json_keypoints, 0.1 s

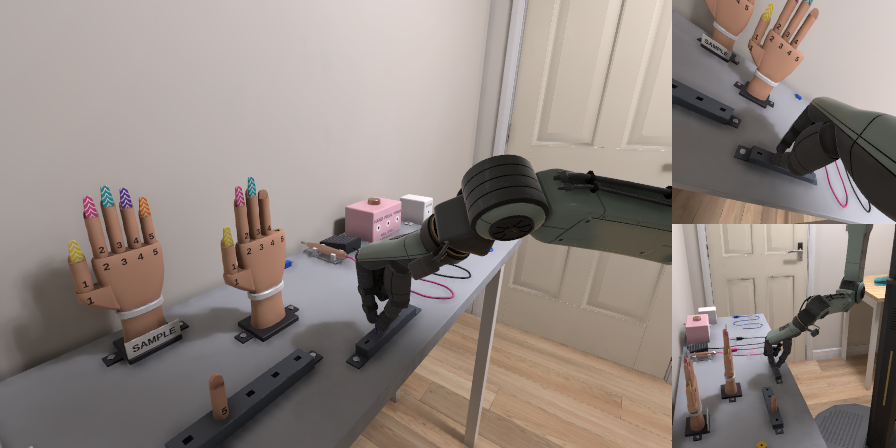R 264 460 49, 12 6 -99, 90 41 14, 0, tips 19 46 149, 22 65 151, 8 53 90, -13 48 80. Base. Camera -157 622 349, 92 -21 -32, -23 -97 -2
{"arm": {"points": [249.2, 453.7, 168.2, 254.9, 456.3, 48.0, 273.0, 464.5, 50.7], "thumb": [19.5, 45.6, 148.6], "index": [22.0, 64.8, 150.7], "middle": [7.7, 52.8, 89.8], "ring": [-13.4, 48.3, 80.2]}, "base": [0.0, 0.0, 0.000]}

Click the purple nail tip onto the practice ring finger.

{"arm": {"points": [249.2, 453.9, 173.1, 254.7, 456.3, 52.8, 273.2, 464.7, 55.6], "thumb": [20.4, 50.6, 146.6], "index": [23.0, 58.8, 147.7], "middle": [7.7, 52.8, 87.8], "ring": [-13.4, 48.3, 78.2]}}
